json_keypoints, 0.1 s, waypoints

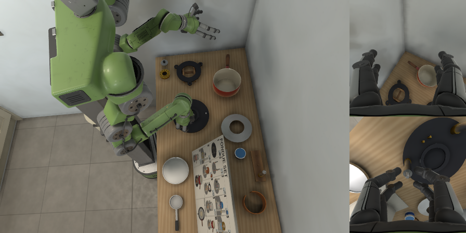R 238 -147 863, -1 0 -100, 68 74 0, 25, tips 18 -21 146, 18 21 146, -18 20 147, -18 -20 147. L 457 200 1163, 79 21 -58, 26 -96 0, 126, tips 18 74 147, 18 -74 147, -18 -74 147, -18 74 147. Base. Camera 202 -607 2040, -1 40 -91, 96 -24 -11
{"right": {"points": [238.8, -147.1, 983.4, 222.7, -163.3, 863.4, 253.4, -129.9, 863.4], "thumb": [18.1, -20.7, 146.2], "index": [18.4, 20.7, 146.4], "middle": [-18.4, 20.1, 146.6], "ring": [-18.4, -20.4, 146.5]}, "left": {"points": [362.0, 174.1, 1231.7, 475.9, 129.2, 1163.0, 437.6, 270.2, 1162.5], "thumb": [18.4, 74.0, 146.6], "index": [18.4, -74.0, 146.6], "middle": [-18.4, -74.1, 146.5], "ring": [-18.4, 74.1, 146.5]}, "base": [0.0, 0.0, 0.000]}

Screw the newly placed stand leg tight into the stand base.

{"right": {"points": [243.7, -139.1, 983.3, 237.1, -160.7, 863.4, 248.5, -117.4, 863.3], "thumb": [18.1, -20.5, 146.2], "index": [18.4, 20.8, 146.2], "middle": [-18.4, 19.7, 146.6], "ring": [-18.4, -19.6, 147.2]}, "left": {"points": [361.7, 174.8, 1231.2, 475.7, 129.1, 1163.0, 438.1, 270.2, 1162.0], "index": [18.4, -74.1, 146.5]}, "base": [-0.7, -0.3, 0.000]}
